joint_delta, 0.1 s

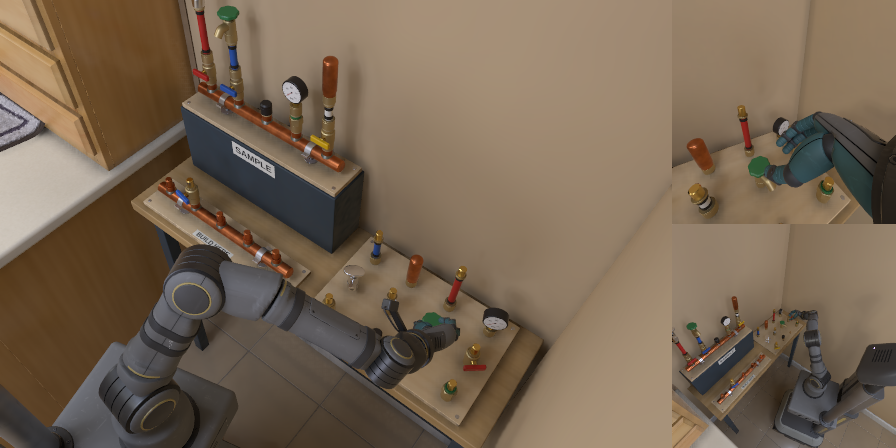R joints 23 29 -54 101 89 52 -40, 390 -412 154, 62 27 -74, 41 -91 0, 28, tips 13 19 104, 18 60 105, 4 59 105. Torso joints 503. Base. Camera -172 -410 1105, 58 21 -78, 38 -92 4

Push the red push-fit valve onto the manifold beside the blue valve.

R662655554307547607516500t501499500i500500500m500500500 B500500500
